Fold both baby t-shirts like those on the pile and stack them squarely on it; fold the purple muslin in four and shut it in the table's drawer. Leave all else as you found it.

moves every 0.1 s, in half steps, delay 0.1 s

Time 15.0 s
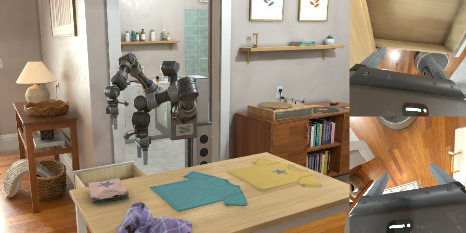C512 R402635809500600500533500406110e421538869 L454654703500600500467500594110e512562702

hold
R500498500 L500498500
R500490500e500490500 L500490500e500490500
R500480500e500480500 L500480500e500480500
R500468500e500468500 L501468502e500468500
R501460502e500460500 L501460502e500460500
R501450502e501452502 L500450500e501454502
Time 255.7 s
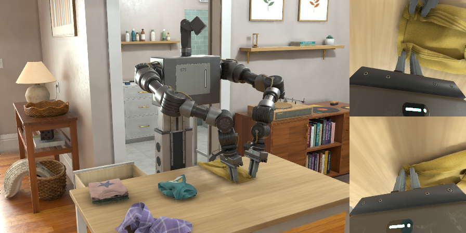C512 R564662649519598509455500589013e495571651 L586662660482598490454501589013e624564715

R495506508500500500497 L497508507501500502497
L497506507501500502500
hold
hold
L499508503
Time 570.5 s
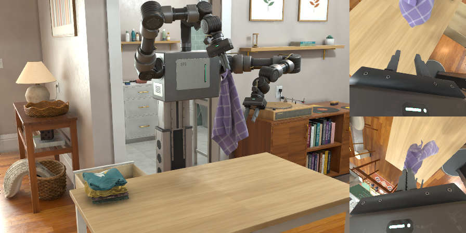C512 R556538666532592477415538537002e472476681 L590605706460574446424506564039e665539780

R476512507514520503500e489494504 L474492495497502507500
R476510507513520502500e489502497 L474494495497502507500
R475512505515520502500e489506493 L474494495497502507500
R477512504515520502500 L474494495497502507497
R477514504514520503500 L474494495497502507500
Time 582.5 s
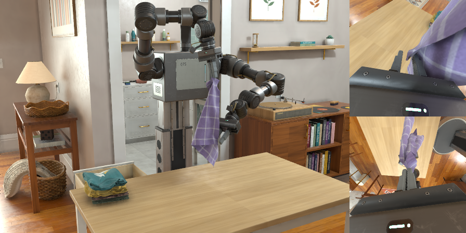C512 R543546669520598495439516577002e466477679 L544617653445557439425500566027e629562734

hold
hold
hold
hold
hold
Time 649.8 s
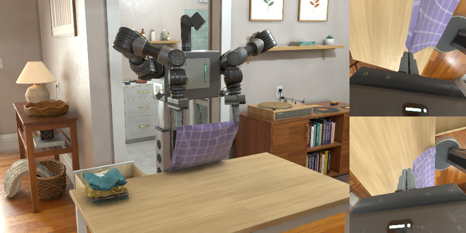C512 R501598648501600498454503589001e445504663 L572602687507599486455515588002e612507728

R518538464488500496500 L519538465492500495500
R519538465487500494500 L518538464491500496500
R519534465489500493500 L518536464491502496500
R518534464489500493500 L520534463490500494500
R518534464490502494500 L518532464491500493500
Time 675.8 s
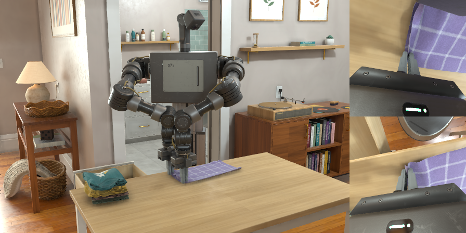C512 R491663676502600501587498549005e435566669 L507663648502600501587497549005e556561651

hold
R499504503501500502500
hold
hold
hold
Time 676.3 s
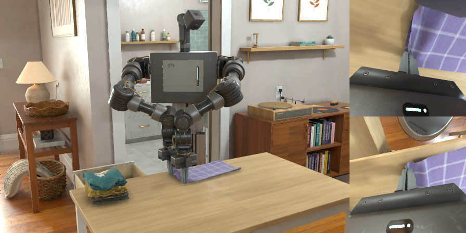C512 R491663676502600501587498549002e436567669 L507663649502600501587498549002e557561651

hold
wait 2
R500496504 L504498500
R502488503 L504490500
R505474504 L506474499
R506462506 L507462500
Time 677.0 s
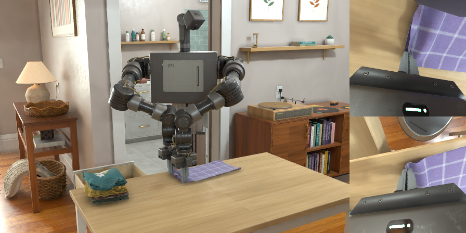C512 R492661676502600501587498549002e436566669 L507662649502600502587497549002e557560651

R506456506 L508454502
R506456506 L508456502
R505466504 L507464500
R502476503 L504474500
L503486498
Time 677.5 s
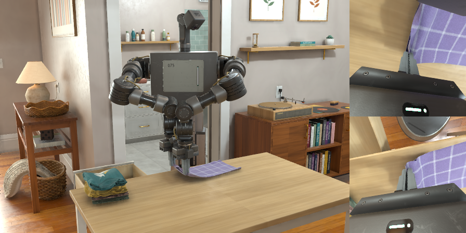C512 R493652677502600501587498549002e437560667 L509652650502600502587497549002e560554649

hold
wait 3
R501494502 L504492500
R505486504 L505484501
R509470507500498500500e514460492 L508470502500498500500
R511458507e522440489 L512456504500496500500
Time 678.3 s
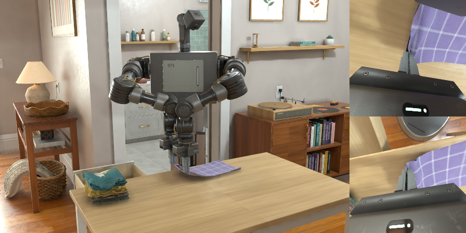C512 R493650677502600501587498549002e437558667 L509650650502600502587497549002e561552649

R514446508498496501500e524434490 L516442507499496503500
R517438509 L518436508499496503500
R514434508498496501500e522438494 L518434510
R511432507499496503500e524420497 L515432510500496500500e520436498
R506434506499494503500e520416502 L515430510500494500500e512424500
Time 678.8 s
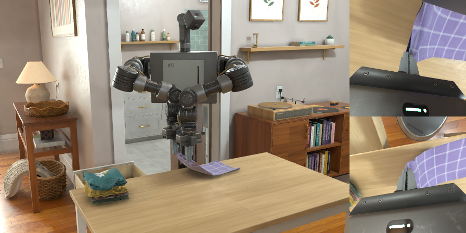C512 R497635679502600499586499552002e443539665 L513635652500600502586499551002e568540647

R503434505498494501500 L515430510501494502500e518428503
R502432503499492498500 L513428511501490502500
R499434503499488498500 L513430511501488502500e523438507
R497432502500486500500 L515430510503486501500e521428511
R497432502498484501500 L514430512503484501500e522430513
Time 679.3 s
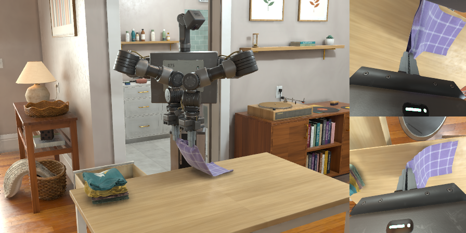C512 R498620680502600498582499557002e443526666 L516620654499600502582500557002e572527648

R498430504499486498500 L514430512503484501500
R498432504499486498500 L512428512501484502500
R496432500499484498500 L511430510503484501500
R495434499500484500500 L506432510502484499500
R492434498500482500500 L503432510502482499500e511446519
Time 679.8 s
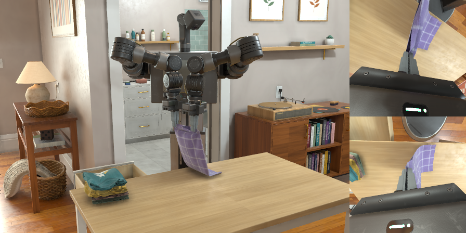C512 R497603681503600497574500567002e439512669 L518603657497600503574500567002e578513651

R490434499500478500500e478442525 L499430510500478500500e509430527
R485432495497474499500e472428535 L496430509501474502500e507432528
R482430490499472498500e469426542 L496432509501472502500
R476432484499472498500 L494434510503472501500
R472438480500472500500 L494438510503472501500
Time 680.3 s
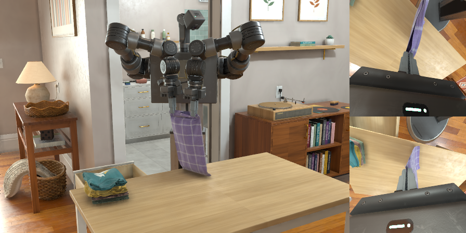C512 R494586679505600496560500580002e433496677 L518586659495600503560500580002e581499657

R471448478500472500500 L493446509502472499500
R471456478500472500500 L493454509500472500500
R473462479500472500500 L491462508500472500500
R473468479500472500500 L488468507500472500500
R478476478500474500500 L488476503500474500500e489474516
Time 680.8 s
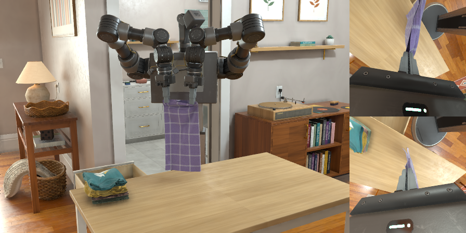C512 R487573674506600498539499592002e423489683 L516573662494600503539500592002e582491661

R479484480498478501500 L487484501500476500500e489468521
R484490484498484501500 L488490500500484500500e491474517
R489494490500488500500 L494494501500490500500
hold
R499500498
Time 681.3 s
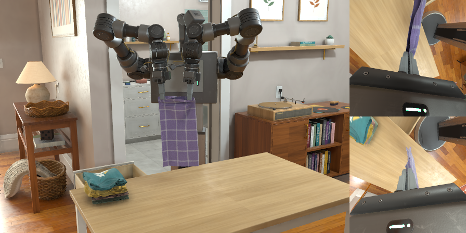C512 R483569670507600499523500597002e419488686 L513569662493600502523500597002e579486664

hold
L500500500
hold
hold
hold
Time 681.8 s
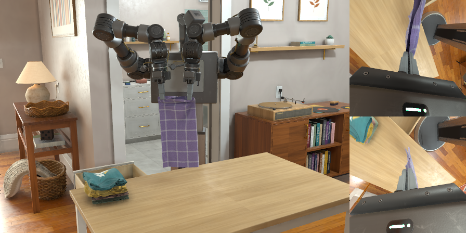C512 R483569670507600499522499598002e419488686 L513569662493600502522500597002e579486664

hold
hold
hold
hold
hold
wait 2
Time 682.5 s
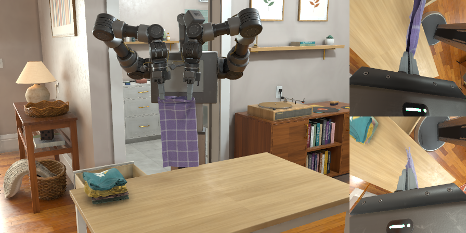C512 R483569670507600499522499598002e419488686 L513569662493600502523500597002e579486664

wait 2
B500500497
B502500490
B503500478
B504500467
R495500499 B506500457
L496500500 B508500448
